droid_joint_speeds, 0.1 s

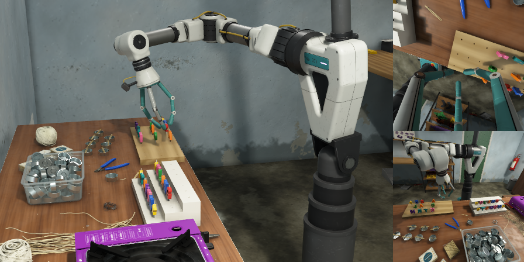R joints 120 77 -117 96 -74 98 -52, 416 -402 120, -29 13 -95, -36 -93 -2, 30, tips 0 -21 200, 18 11 199, -18 11 200. Torso joints 254. Base. Camera 894 1190 647, -33 -89 -31, -94 35 0

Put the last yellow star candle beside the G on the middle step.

[0.00, 0.50, 0.15, -0.30, -0.09, 0.15, 0.34, 0.83, 0.000, 0.000, 0.000, 0.000, 0.000, 0.000, 0.000, 0.000, 0.000, 0.000, 0.000, 0.000, 0.00]
